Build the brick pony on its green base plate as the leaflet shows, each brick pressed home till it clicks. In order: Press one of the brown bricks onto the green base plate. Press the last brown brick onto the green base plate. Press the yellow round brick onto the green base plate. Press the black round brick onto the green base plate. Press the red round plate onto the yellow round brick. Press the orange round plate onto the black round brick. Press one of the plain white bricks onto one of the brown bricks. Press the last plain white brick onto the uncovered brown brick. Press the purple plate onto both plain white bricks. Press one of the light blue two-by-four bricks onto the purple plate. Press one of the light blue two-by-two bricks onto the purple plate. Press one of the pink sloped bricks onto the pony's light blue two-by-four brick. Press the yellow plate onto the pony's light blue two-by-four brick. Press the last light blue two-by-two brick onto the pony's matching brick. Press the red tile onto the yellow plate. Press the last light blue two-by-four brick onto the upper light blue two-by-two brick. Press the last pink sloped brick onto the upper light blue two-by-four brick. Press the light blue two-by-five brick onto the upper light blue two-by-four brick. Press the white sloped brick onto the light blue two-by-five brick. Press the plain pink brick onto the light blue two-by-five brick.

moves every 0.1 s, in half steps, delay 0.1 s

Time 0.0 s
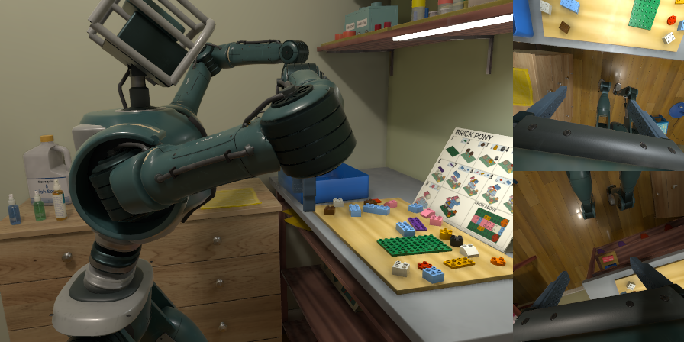C512 R515554433500600501494499600110e508511359 L521537525501600500506500400110e458483567

hold
R500496500 L500496500
R500482500e500482500 L500482500e500482500
R500466500e500464500 L500466500e500464500
R500452500e500454500 L500452500e500454500
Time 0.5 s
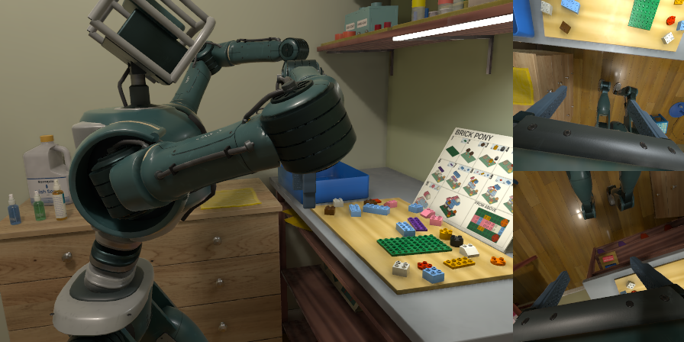C512 R515551433500600501494499600110e508510359 L521534525501600500506500400110e458482567

R500446500e498452501 L500446500e499454498
R500450500e500454500 L500450500e499456498
R500456500e500458500 L500456500e500456500
R500458500e500458500 L500458500e500456500
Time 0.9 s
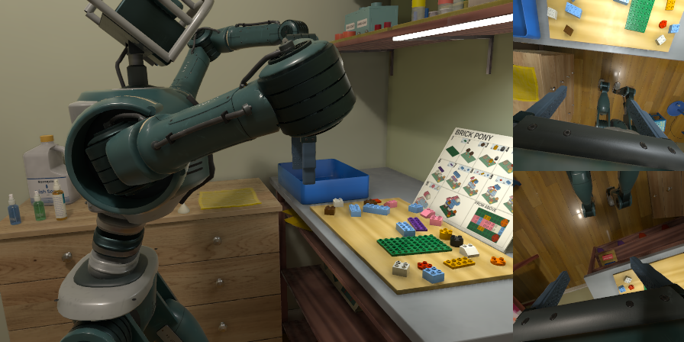C512 R515540433500600501494499600110e508500359 L521523525501600500506500400110e457472567

R500458500e500456500 L500456500e500456500
R500462500e500458500 L500462500e500458500
R500472500e502464499 L500472500e502462504
hold
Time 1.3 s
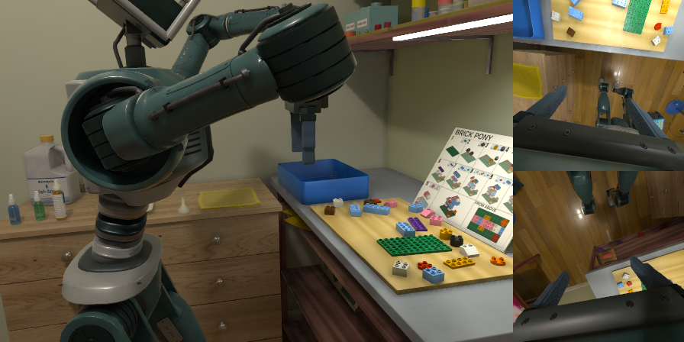C512 R515532433500600501494499600110e508491359 L521515525501600500506500400110e457463567

hold
hold
hold
hold
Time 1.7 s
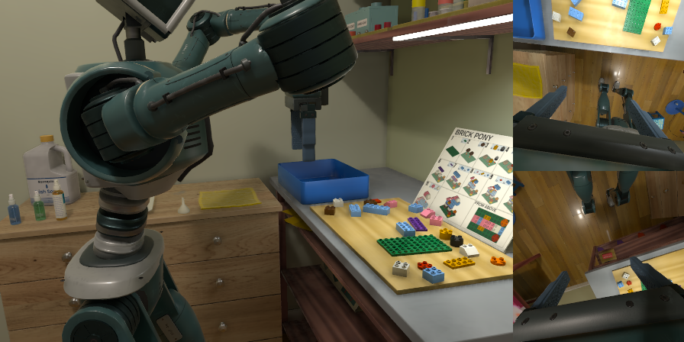C512 R515531433500600501494499600110e509489359 L521514525501600500506500400110e458461568

hold
B501501505
B504502513
B507503522
B509503531
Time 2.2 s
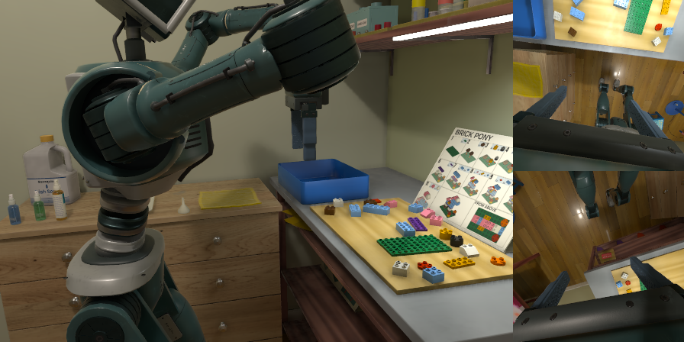C512 R516531436501600501491499600110e513489363 L520514527501600500509500400110e455461569

B511505539
B514506547
B516507554
B518508561
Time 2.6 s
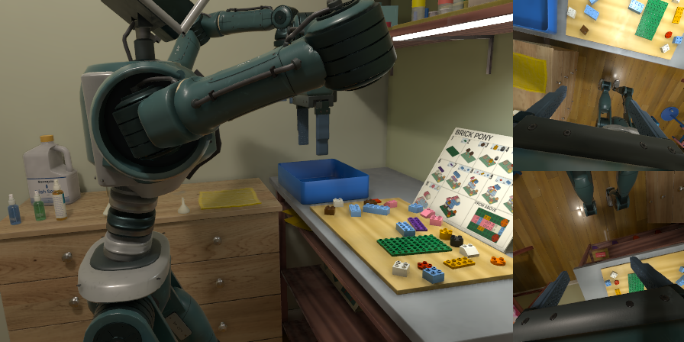C512 R523531449500600501480499598110e530489377 L515514540501600500521500402110e445461574

B519509567
B520510572
B522510576
B523511580
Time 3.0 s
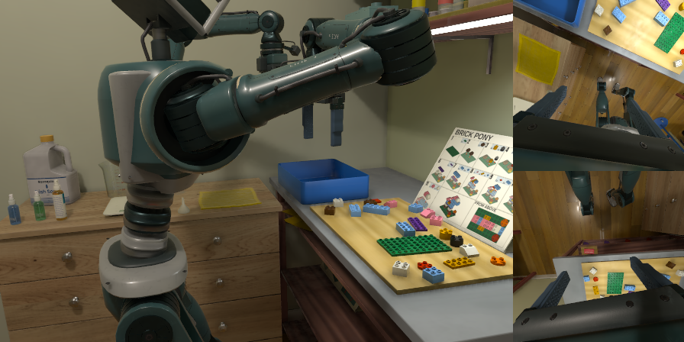C512 R529531469500600501463499593110e546489397 L506514558501600500537500407110e433461579

B524512583
B524512585
B524512586
B524512585
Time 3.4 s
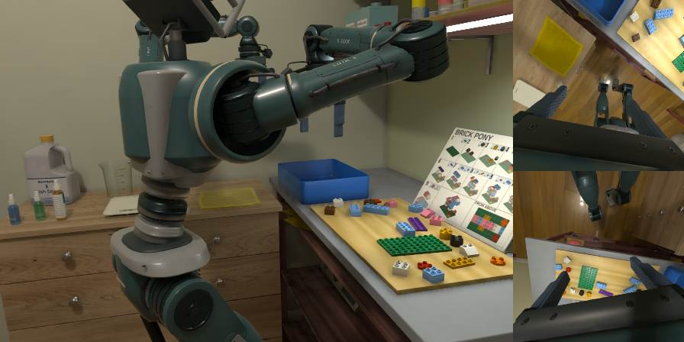C512 R532531502500600501439499580110e570489442 L486514582501600500561500421110e407461582

B524512584
B523511582
B522511579
B521510574
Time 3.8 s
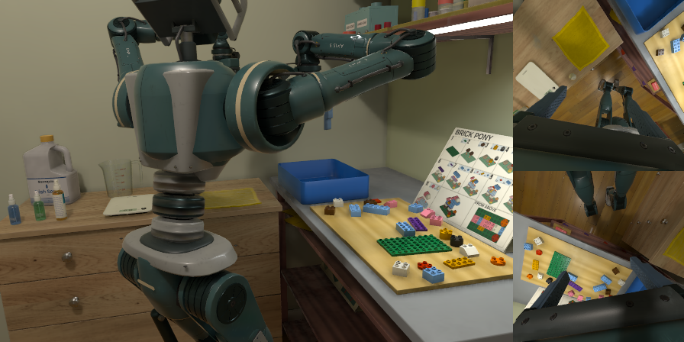C512 R528531528500600501424499565110e577489472 L466514596501600501576500436110e391461580

B520509569
B519508564
B517508559
B515507552
